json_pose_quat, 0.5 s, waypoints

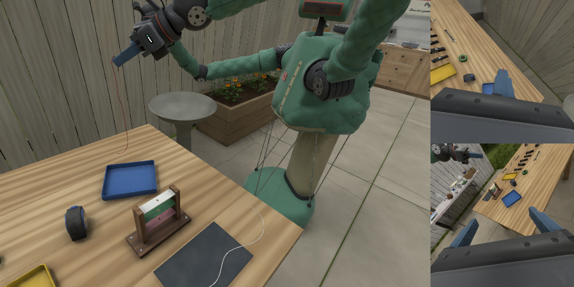R 851 47 359, 3 91 -41, 95 -15 -28, 110. L 853 517 395, 82 -11 -57, -13 -99 0, 0. Camera 715 1076 534, -15 -82 -55, -99 14 7
{"right": {"position": [0.851, 0.047, 0.359], "rotation": [0.435, -0.686, -0.483, -0.327], "gripper": 0.110}, "left": {"position": [0.853, 0.517, 0.395], "rotation": [0.030, 0.884, -0.059, 0.464], "gripper": 0.000}}

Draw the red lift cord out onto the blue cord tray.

{"right": {"position": [0.851, 0.048, 0.359], "rotation": [0.435, -0.686, -0.484, -0.327]}, "left": {"position": [0.868, 0.490, 0.309], "rotation": [0.030, 0.885, -0.056, 0.461]}}
